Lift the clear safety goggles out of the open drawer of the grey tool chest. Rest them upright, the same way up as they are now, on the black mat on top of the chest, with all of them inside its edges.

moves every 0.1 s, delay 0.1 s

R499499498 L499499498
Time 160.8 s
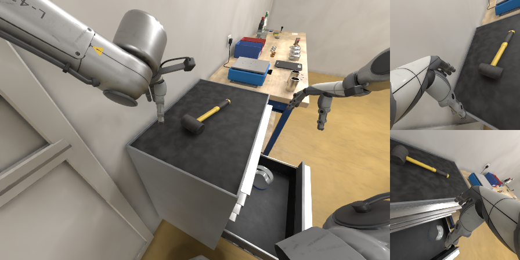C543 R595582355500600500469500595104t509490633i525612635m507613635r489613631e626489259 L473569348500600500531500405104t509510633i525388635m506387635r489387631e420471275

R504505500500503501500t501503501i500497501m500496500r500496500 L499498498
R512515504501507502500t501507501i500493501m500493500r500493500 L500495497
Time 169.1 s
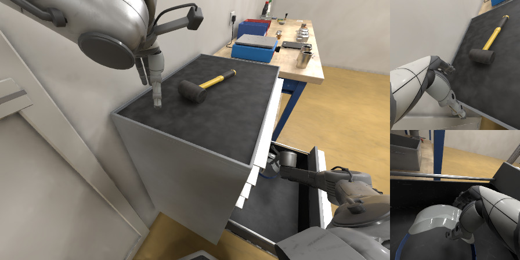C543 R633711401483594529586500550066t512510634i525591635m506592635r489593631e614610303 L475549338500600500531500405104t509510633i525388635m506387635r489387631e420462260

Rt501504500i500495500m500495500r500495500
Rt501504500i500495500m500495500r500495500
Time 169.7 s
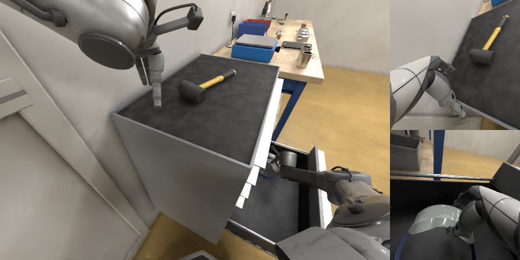C543 R633711401483594529586500550049t513517634i525582635m506582635r489583631e615610303 L475549338500600500531500405104t509510633i525388635m506387635r489387631e420462260

Rt501504500i500495500m500495500r500495500
Rt501504500i500495500m500495500r500495500
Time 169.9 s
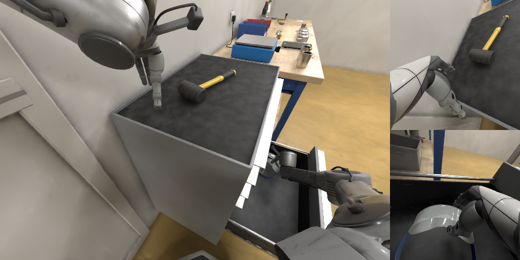C543 R633711401483594529586500550043t514520634i525579635m506579635r489580631e615610303 L475549338500600500531500405104t509510633i525388635m506387635r489387631e420462260

Rt500499500i501500500m500495500r500495500
Rt500505499i500498499m500499499r500495500
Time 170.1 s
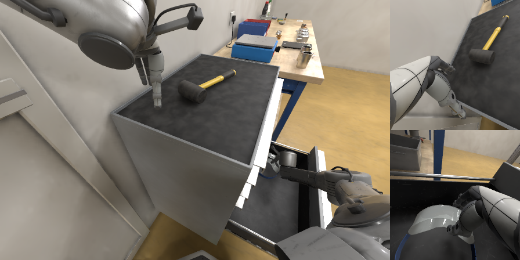C543 R633711401483594529586500550041t514520634i525577636m506577636r489577631e615610303 L475549338500600500531500405104t509510633i525388635m506387635r489387631e420462260

Rt501514498i499494499m500498499
Rt502523495i499489497m500496498
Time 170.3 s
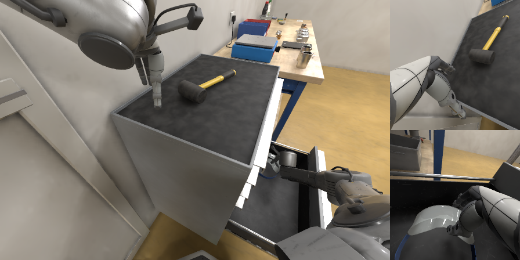C543 R633711401483594529586500550041t514520634i525577635m506577635r489574631e615610303 L475549338500600500531500405104t509510633i525388635m506387635r489387631e420462260

Rt502522496i499489498m500494499r500496499
R500492499t502521495i499487497m500493498
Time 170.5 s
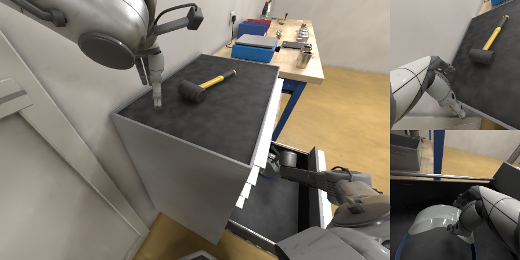C543 R633711401483594529586500550038t514522634i525577635m506577635r489574632e614610303 L475549338500600500531500405104t509510633i525388635m506387635r489387631e420462260

R501484498t501521495
R503473498t501521495m500493498e520478498
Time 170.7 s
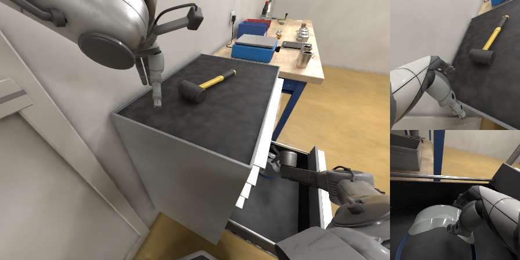C543 R633709400483594529587500550038t514522634i525576635m507577635r489574631e615609302 L475549338500600500531500405104t509510633i525388635m506387635r489387631e420462260

R504465497t501521495e525470498
R505457497t501521495e527464497
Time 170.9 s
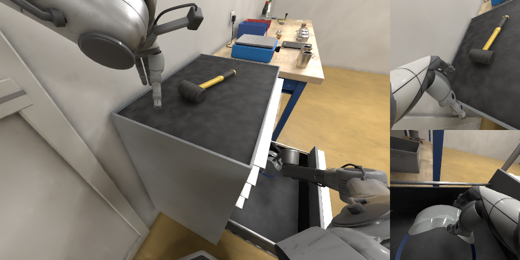C543 R634703400483594529587500550038t514522634i525576635m507577635r489574631e620605301 L475549338500600500531500405104t509510633i525388635m506387635r489387631e420462260

R505450496t501521495e528458496
R505446496t501521495e526454496
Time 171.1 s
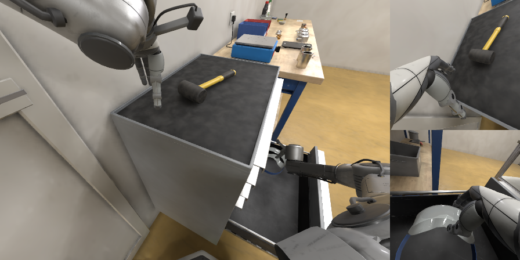C543 R635694400483594530587499550038t514522634i525576635m507577635r489574631e626597300 L475549338500600500531500405104t509510633i525388635m506387635r489387631e419462260

R505445496t501522495e522454496
R505444497t501522495e518454497
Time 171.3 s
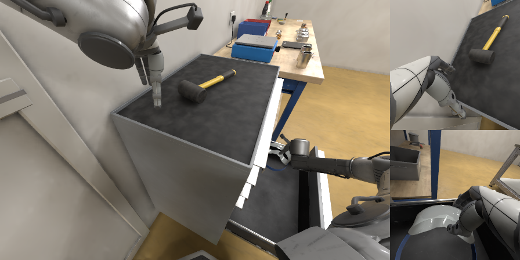C543 R636682399484594530587499550038t514522634i525576635m507577635r489574631e632587299 L475549338500600500531500405104t509510633i525388635m506387635r489387631e419462260

R505443498t501522495e515453497
R504443498t501522495e512454497
